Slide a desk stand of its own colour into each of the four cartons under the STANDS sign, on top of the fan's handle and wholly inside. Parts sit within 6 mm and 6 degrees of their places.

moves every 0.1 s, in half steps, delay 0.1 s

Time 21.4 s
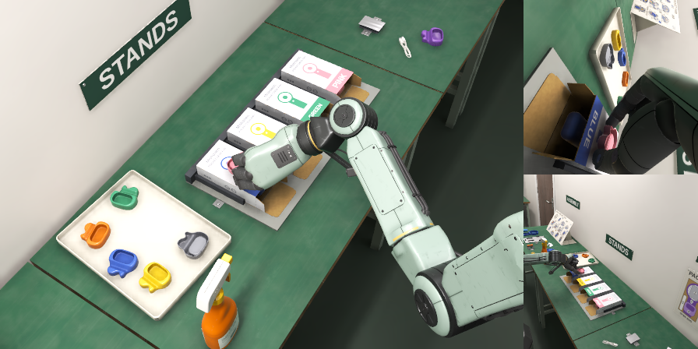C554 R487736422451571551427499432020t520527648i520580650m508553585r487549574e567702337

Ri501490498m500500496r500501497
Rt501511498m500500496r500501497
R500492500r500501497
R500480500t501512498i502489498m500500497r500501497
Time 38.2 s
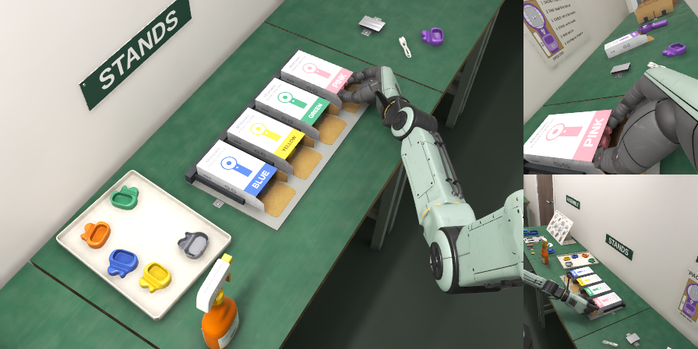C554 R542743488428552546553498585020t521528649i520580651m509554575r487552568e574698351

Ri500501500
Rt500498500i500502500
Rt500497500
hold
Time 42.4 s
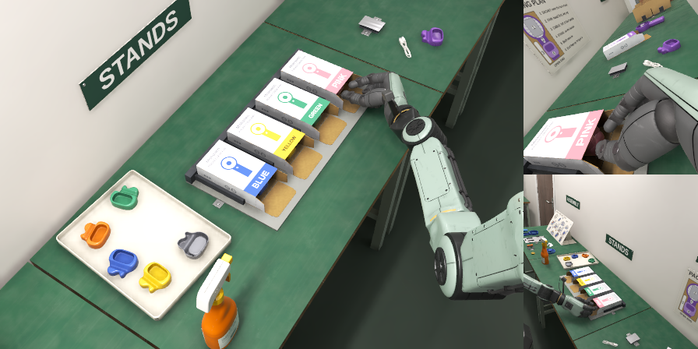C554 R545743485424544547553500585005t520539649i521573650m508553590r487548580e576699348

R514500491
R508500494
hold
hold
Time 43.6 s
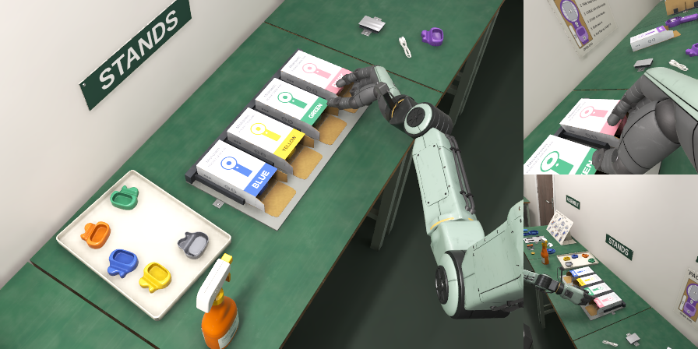C554 R533733473420554528533499594027t520525649i520588650m508553590r487548580e576701342

R415476464497466488500t500490500i500510500
R413478464499466486500i500506500
R413480464499466486500
R415482464499466486500
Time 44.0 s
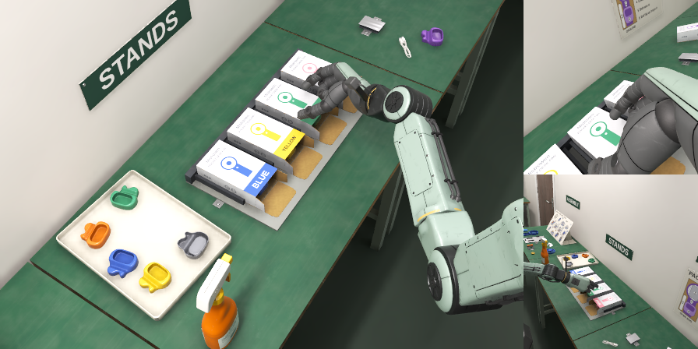C554 R515729464422563507509499600043t519514649i520599650m508553590r487548580e573700344

R415484464501466486500
R414488462501466486500
R414490462503468486500
R414492462503468486500
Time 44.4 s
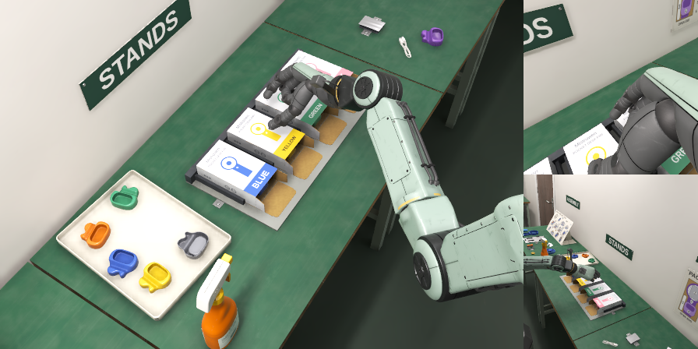C554 R496726455430571489484499599043t519513649i520599650m508553590r487548580e568698349

R414494462503466486500
R412498462505466486500
R414500462507468488500
R414502460507468488500
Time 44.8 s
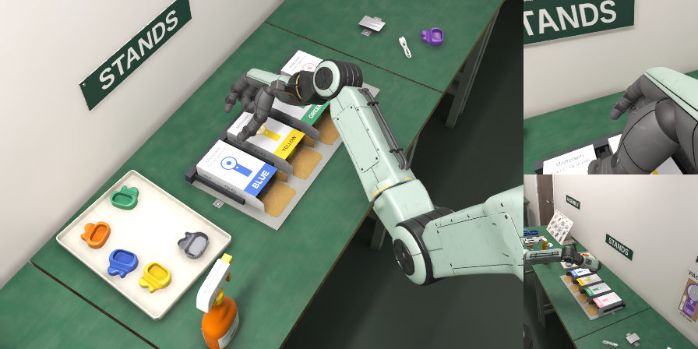C554 R478726446443579476460499592043t519513649i520599650m508553590r487548580e561695355

R414506460507468488500
R412508460509468488500
R412510460509468488500
R414512460511468488500
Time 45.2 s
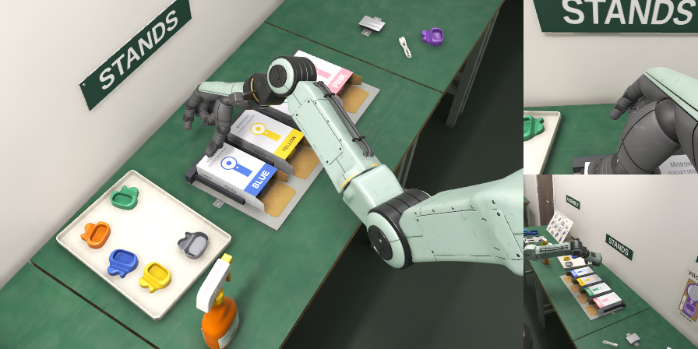C554 R459728437458585468438499579043t519513649i520599650m508553590r487548580e551691360

R414512458510470490500
R414512458510470492500
R414512458512468493500
R416512458512470493500
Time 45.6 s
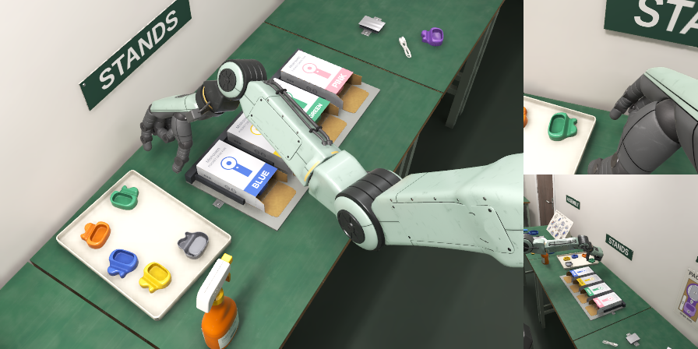C554 R441731427472590466421499561043t519513649i520599650m508553590r487548580e539684364

R422512463512472493500
R439510471510478494500
R459504480506486498500
R480502489502494500500
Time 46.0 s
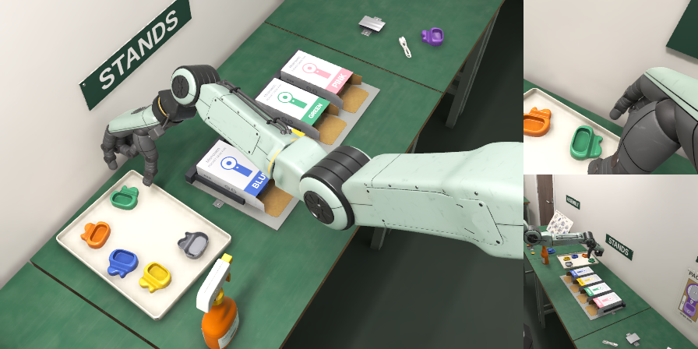C554 R426734420484594469411499545043t519513649i520599650m508553590r487548580e526674367

hold
hold
hold
hold
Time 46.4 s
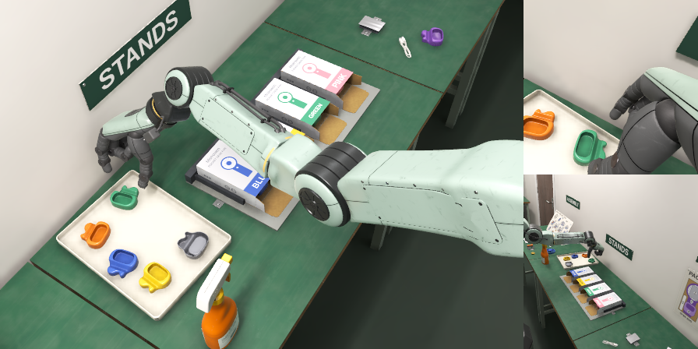C554 R424734419484594470410499543043t519513649i520599650m508553590r487548580e524672368

R508504490498500496500
R517510477494498490500
R526520461493498482500
R530526453491498478500
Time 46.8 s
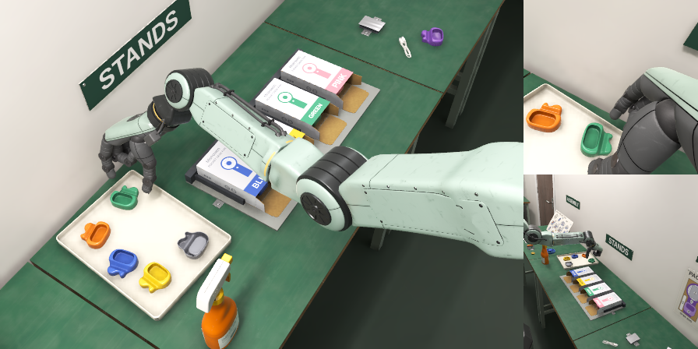C554 R427735416489594467410505543043t519513649i520599650m508553590r487548580e524674367

R526528461491498482500
R515524479494498490500
R506522492
R504516496
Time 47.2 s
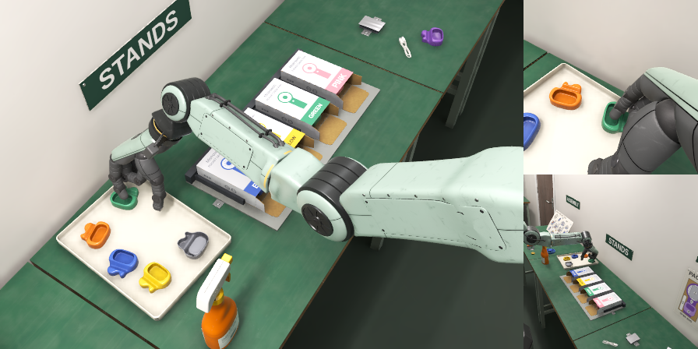C554 R432741408500593463410517541043t519513649i520599650m508553590r487548580e525676364

R506506496
R512502495
R518500495
R520500493
